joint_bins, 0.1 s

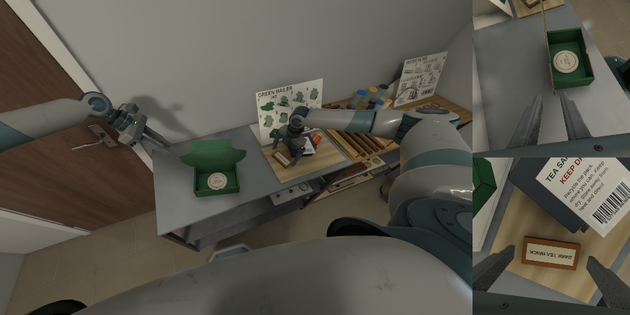R joints 65 59 -91 100 73 -71 111, 549 -393 51, 0 0 -100, -92 -38 0, 128. L joints 86 47 -98 98 113 -60 -55, 597 156 222, -9 -52 -85, -99 13 3, 32. Torso joints 861. Base. Head -14 54. Camera 127 -19 736, 56 -14 -82, -25 -97 0

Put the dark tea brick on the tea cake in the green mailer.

127 127 127 126 128 130 128 255 128 128 128 128 128 128 128 63 128 128 128 128 128 128
